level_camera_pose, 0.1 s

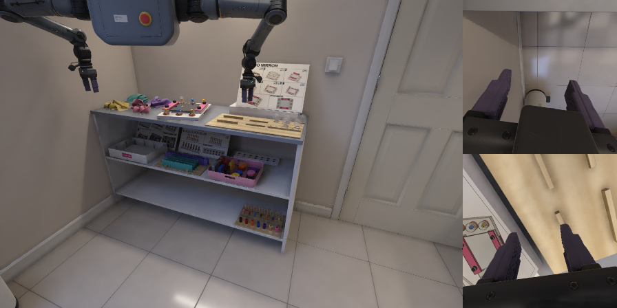R 101 293 1368, 0 100 0, -61 0 -80, 55. L -850 248 1394, 0 100 0, 86 0 -52, 76. Base. Camera 1239, 0 44 90, 100 -1 0
R525573592500600500439500420055 L287562598500600500586500448076 B500500500

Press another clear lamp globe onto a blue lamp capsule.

R536573584500600500435500424055
